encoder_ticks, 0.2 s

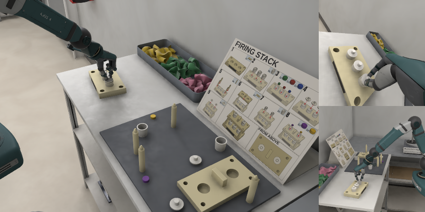R joints 1 15 117 10 0, 587 5 69, 0 0 -100, 100 -2 0, 2, tips 15 34 124, 16 56 126, 7 44 63. Torso joints 490. Base. Camera -92 -845 688, 62 52 -59, 65 -76 0
2060,2224,3383,2162,2049,2,15,34,124,16,56,126,7,44,63,490,0,0,2048

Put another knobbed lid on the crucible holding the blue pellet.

2061,2227,3385,2157,2048,0,16,42,122,18,47,123,7,44,63,490,0,0,2048
